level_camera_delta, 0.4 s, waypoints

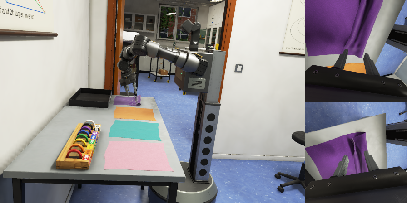R -125 385 1869, 35 94 3, 93 -35 6, 45. L -115 385 1709, 37 93 2, 93 -37 7, 45. Base. Camera 464, 2 25 97, 100 -9 0

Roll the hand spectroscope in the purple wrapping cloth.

R504482500498500522503 L504482501499500522503 B500500500
